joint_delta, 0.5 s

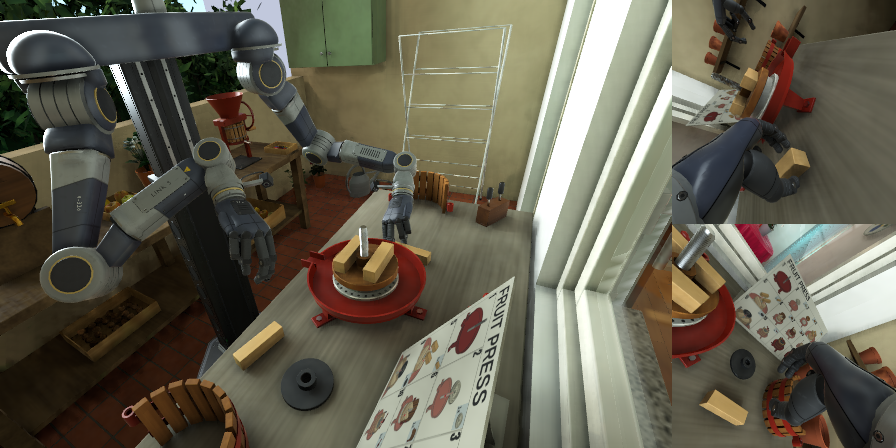R joints 36 36 -98 122 -18 -111 52, 403 -119 191, 19 -36 -91, 98 0 21, 40, tips 15 20 124, 24 74 125, 6 74 125, -10 40 66, -22 39 60. L joints 80 35 -74 69 87 -75 -115, 461 295 30, 38 -15 -91, -10 97 -20, 43, tips 15 -18 124, 24 -76 126, 6 -77 126, -10 -40 66, -21 -39 60. Torso joints 660. Base. Camera 841 -332 563, -60 60 -53, 74 66 -8

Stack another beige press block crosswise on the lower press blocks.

R500500500500500500500501t500500500i500500500m500500500r500500500l500500500 L495498503486501500487501t500500500i500500500m500500500r500500500l500500500
